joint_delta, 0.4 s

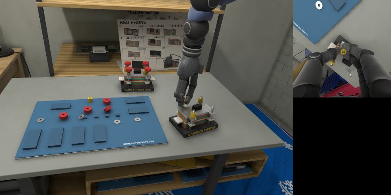R joints 120 44 -126 127 -67 8 -124, 611 -240 112, 0 0 -100, 38 -92 1, 2, tips 0 -14 176, 15 8 178, -15 12 178. Torso joints 634. Base. Camera 170 296 522, 66 -54 -52, -60 -80 7

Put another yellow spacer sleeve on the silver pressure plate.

R490499498499504490500498t500509497i500494498m500493497 B500500500
